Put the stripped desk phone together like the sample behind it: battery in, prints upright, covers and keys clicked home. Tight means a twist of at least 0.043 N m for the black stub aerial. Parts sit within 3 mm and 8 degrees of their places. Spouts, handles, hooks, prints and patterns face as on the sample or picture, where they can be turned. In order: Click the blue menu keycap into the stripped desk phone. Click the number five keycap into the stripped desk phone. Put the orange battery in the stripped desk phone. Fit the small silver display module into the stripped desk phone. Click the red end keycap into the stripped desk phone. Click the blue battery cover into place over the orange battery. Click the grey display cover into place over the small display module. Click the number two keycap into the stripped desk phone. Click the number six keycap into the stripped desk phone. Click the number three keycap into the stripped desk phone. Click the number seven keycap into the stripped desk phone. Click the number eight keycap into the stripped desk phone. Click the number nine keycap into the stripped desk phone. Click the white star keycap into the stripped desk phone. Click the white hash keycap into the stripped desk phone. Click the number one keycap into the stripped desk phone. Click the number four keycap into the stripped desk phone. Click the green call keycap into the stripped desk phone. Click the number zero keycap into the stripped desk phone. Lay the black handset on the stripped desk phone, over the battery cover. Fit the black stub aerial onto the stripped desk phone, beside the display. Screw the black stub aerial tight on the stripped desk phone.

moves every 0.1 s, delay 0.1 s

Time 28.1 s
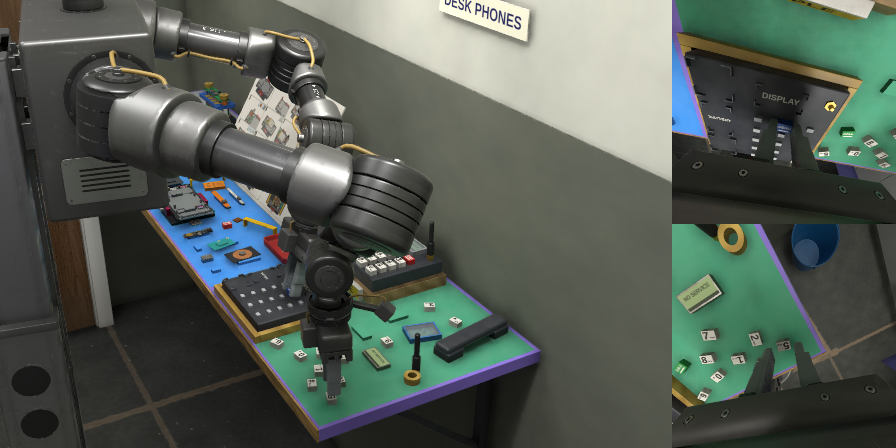C527 R500715527501600500519500402029e516612478 L480713595476596487548500412019e482620657

R500513500
R500508500
R500504501500500500472
R500501501
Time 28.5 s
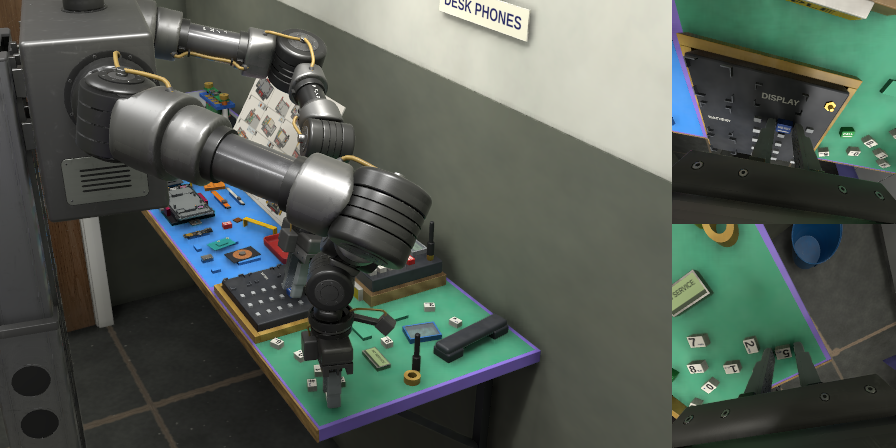C527 R500720526500600500519500402029e515615478 L480713595476596487548500412024e482620657

hold
hold
R500499500 L500499500
R500494500 L499494500
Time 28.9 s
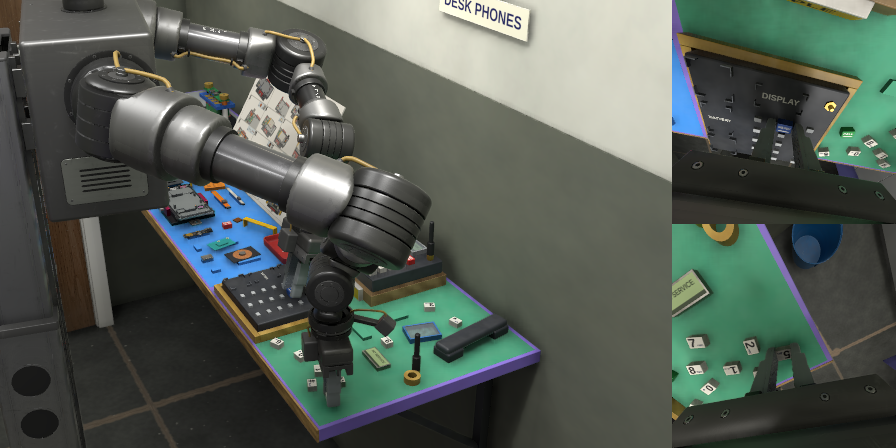C527 R500721527500600500519500402019e515616478 L480713595476596487548500412024e482620657

R500488500500499499500 L499489502500501500500
R499483501500492500500 L495488512500504499500
R498480503500482500500 L490490525501507499534
R495479510500471500500 L486493539501512498500
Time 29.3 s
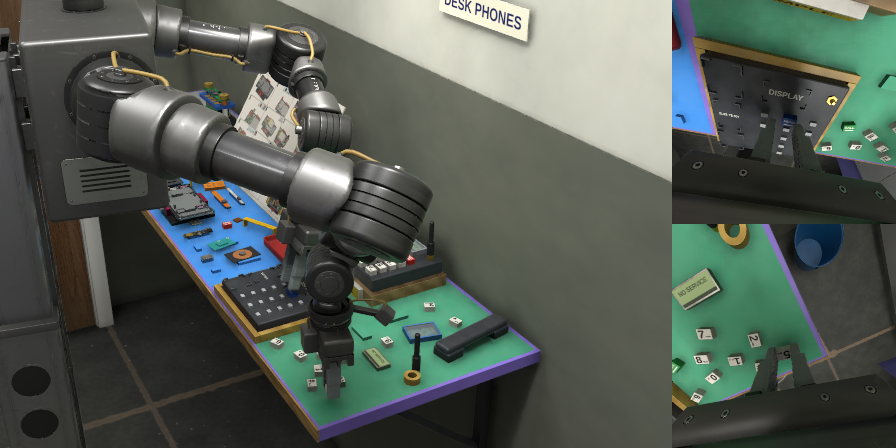C527 R500716527500600500526500404019e515613478 L479709598476596488545500411024e483618659

R492480519500463500500e512486522 L482496548501515498500
R489485526500459500500e515490532 L480498552501517498500
R488490529499457500500e516495539 L480498554501518498500
R487494530499457500500e514500542 L480499554501518498500
